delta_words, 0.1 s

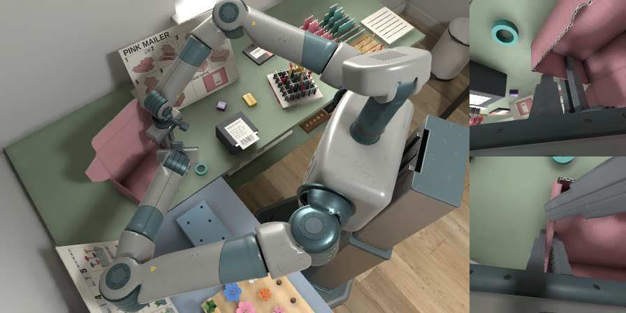R -208 1156 663, 0 100 0, -56 0 -83, 9. L -157 1094 623, -6 75 66, -100 0 -9, 0. Base. Camera 1185, 3 88 47, 100 -3 0

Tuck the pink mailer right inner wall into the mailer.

R down 1 tipaway 0 close 1 L left 2 down 19 near 3 tipnear 1 open 1 B500500500
